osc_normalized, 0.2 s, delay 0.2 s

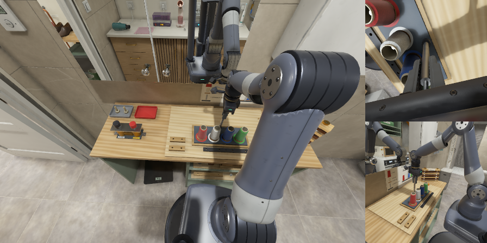R 511 60 161, 0 0 -100, 100 5 0, 14. Base. Camera 14 170 718, 58 14 -80, 23 -97 0

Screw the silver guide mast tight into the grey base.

[0.000, -0.001, 0.000, 0.013, 0.004, 0.055, 0.55, 0.000, 0.000, 0.000]
